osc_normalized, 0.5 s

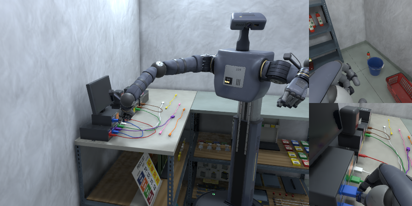R 611 -411 97, 20 -44 -87, -91 -42 1, 0, tips 11 48 123, 15 60 127, 6 45 63, -10 42 56, -22 42 51. L 397 362 309, 17 -48 -86, -94 -34 0, 15, tips 17 -26 106, 17 -68 108, 7 -44 74, -10 -40 66, -21 -39 60. Base. Camera 1485 765 636, -67 -68 -29, -71 70 0

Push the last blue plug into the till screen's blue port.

[-0.020, 0.043, 0.004, 0.000, 0.000, 0.000, 1.00, 0.000, 0.000, 0.000, 0.000, 0.000, 0.000, 0.000, 0.000, 0.000, 0.000, 0.000, 0.000, 0.000, 0.000, 0.000, 0.000, 0.000, 0.000, 0.000, 0.000, 0.000, 0.68, 0.000, 0.000, 0.000, 0.000, 0.000, 0.000, 0.000, 0.000, 0.000, 0.000, 0.000, 0.000, 0.000, 0.000, 0.000, 0.000, 0.000, 0.000]
